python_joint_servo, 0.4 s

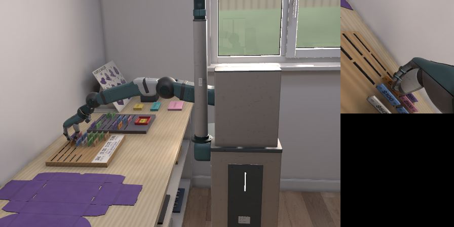R joints -86 71 36 32 -11, 113 811 50, 12 9 -99, -8 99 8, 0, tips 14 40 124, 24 55 125, 7 54 125. Torso joints 532. Base. Camera -1452 86 698, 94 14 -31, 14 -99 -4
arm.servo_j([-1.495, 1.234, 0.623, 0.552, -0.191])
arm.gripper.move(0.000)
arm.move_thumb(0.014, 0.040, 0.124)
arm.move_index(0.024, 0.055, 0.125)
arm.move_middle(0.007, 0.054, 0.125)
torso.move(0.532)
base.move(0.000, 0.000, 0.000)

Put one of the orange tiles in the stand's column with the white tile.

arm.gripper.move(0.008)
arm.move_thumb(0.014, 0.036, 0.124)
arm.move_index(0.024, 0.058, 0.125)
arm.move_middle(0.007, 0.058, 0.126)
